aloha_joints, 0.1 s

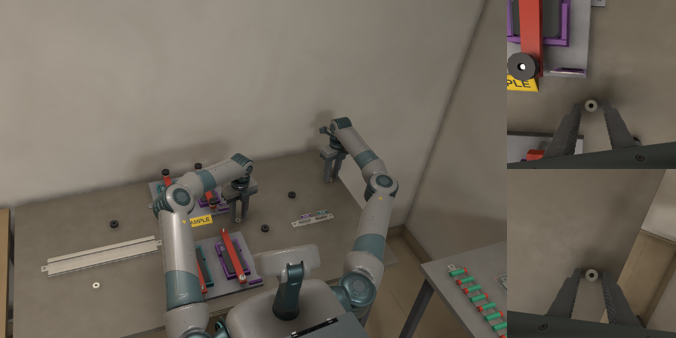R joints 99 49 -95 48 93 -96 -8, 712 -581 23, 0 0 -100, 13 -99 0, 37. L joints 112 -6 -114 68 121 -76 72, 637 -125 24, 0 0 -100, 13 -99 0, 38. Torso joints 507. Base. Camera -544 415 1379, 68 -34 -65, -41 -91 5
[1.960, -0.103, -1.992, 1.185, 2.113, -1.324, 1.263, 0.29, 1.736, 0.851, -1.654, 0.833, 1.625, -1.669, -0.145, 0.29, 0.507, 0.000, 0.000, 0.000]

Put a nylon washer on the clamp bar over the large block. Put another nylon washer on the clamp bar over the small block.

[1.948, -0.101, -2.000, 1.193, 2.103, -1.309, 1.268, 0.29, 1.721, 0.857, -1.653, 0.842, 1.625, -1.653, -0.141, 0.29, 0.507, 0.000, 0.000, 0.000]
